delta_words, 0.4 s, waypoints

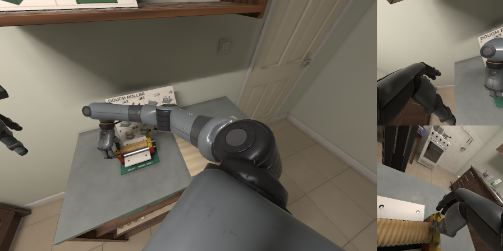R -378 579 352, 0 100 0, -8 0 -100, 28, tips 18 25 123, 26 70 125, 6 69 124, -13 40 66. L -476 281 210, 0 100 0, 80 0 -61, 96, tips 17 13 122, 29 -106 123, 6 -107 125, -18 -107 121. Base. Head -53 47. Camera 711, 0 73 68, 100 0 0

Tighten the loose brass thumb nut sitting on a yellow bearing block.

R right 1 away 1 tipaway 0 open 1t498500501i500498500m500498500r500500500 L right 1 away 1 tipaway 0 B500500500
